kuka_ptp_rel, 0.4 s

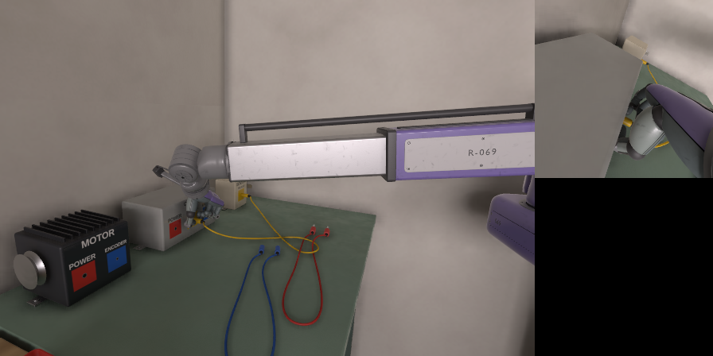R joints -1 84 282 -40 -85 115, 839 -112 35, 23 -7 -97, -27 -96 0, 5, tips 17 29 105, 18 65 105, 7 33 76, -8 29 70, -17 30 61. Torso joints 607. Base. Camera 540 627 348, 14 -96 -22, -99 -16 3

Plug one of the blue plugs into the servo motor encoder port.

PTP_REL {A1 -0.10, A2 1.30, A3 -5.3, A4 0.07, A5 -1.05, A6 -0.74}
GRIP(10.0)
SET_thumb({thumb_x 0.0, thumb_y -2.3, thumb_z -0.2})
SET_index({index_x 0.1, index_y 2.1, index_z 0.1})
SET_middle({middle_x 0.0, middle_y 1.4, middle_z 1.7})
SET_ring({ring_x -0.3, ring_y 1.0, ring_z 4.3})
SET_little({little_x 0.4, little_y -0.6, little_z -1.5})
